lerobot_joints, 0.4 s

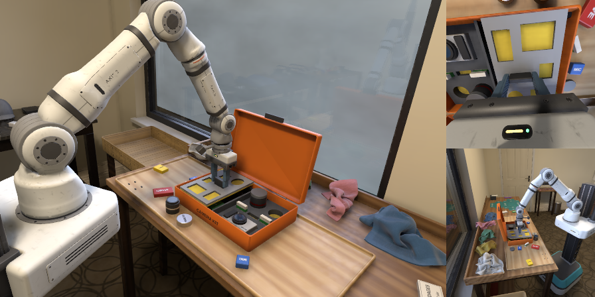R joints 28 44 106 1 29 -4, 525 -245 97, 2 0 -100, 41 91 1, 48. Torso joints 573. Camera -399 -601 645, 86 33 -39, 37 -93 5
{"j1.pos": 28.0, "j2.pos": 44.3, "j3.pos": 106.1, "j4.pos": 0.8, "j5.pos": 28.8, "j6.pos": -4.5, "grip.pos": 44, "t1.pos": 572.9}

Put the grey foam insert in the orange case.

{"j1.pos": 28.0, "j2.pos": 45.3, "j3.pos": 106.1, "j4.pos": 0.8, "j5.pos": 27.8, "j6.pos": -4.5, "grip.pos": 41, "t1.pos": 573.0}
